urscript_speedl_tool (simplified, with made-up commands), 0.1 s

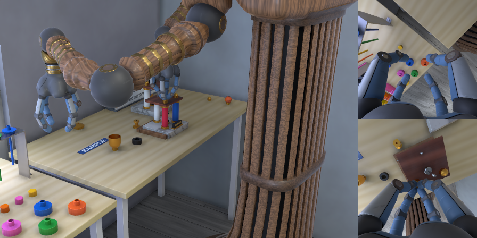R -50 683 1994, 1 99 16, 99 1 -16, 7, tips 0 -13 179, 13 0 179, 0 13 179, -13 0 179. L -391 605 1456, 0 100 0, 64 0 77, 69, tips 0 45 179, 44 0 179, 0 -44 179, -44 0 179. Base. Camera 874, 1 37 93, 100 -2 0

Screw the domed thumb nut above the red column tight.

right: speedl(in_tool([0.002, -0.003, -0.001, 0.01, -0.01, -1.81]), a=5)
right: rq_move(248)
right: set_thumb([0.000, 0.000, 0.000])
right: set_index([0.000, 0.000, 0.000])
right: set_middle([0.000, 0.000, 0.000])
right: set_ring([0.000, 0.000, 0.000])
left: speedl(in_tool([0.000, 0.000, 0.000, 0.00, 0.00, 0.00]), a=5)
left: rq_move(164)
left: set_thumb([0.000, 0.000, 0.000])
left: set_index([0.000, 0.000, 0.000])
left: set_middle([0.000, 0.000, 0.000])
left: set_ring([0.000, 0.000, 0.000])
set_base([0.000, 0.000, 0.00])
